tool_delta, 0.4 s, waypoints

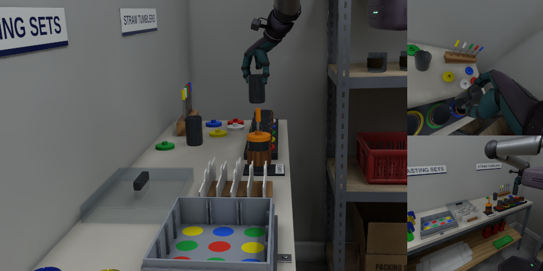R 154 204 1462, 0 100 0, -64 0 77, 45, tips 15 14 124, 24 75 125, 6 74 125, -10 43 56, -22 42 51. Base. Camera 385, -1 25 97, 100 5 0

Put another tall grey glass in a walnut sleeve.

R470501541500500500486t502519497i499491498m501491497r500500500l501500500 B500500500
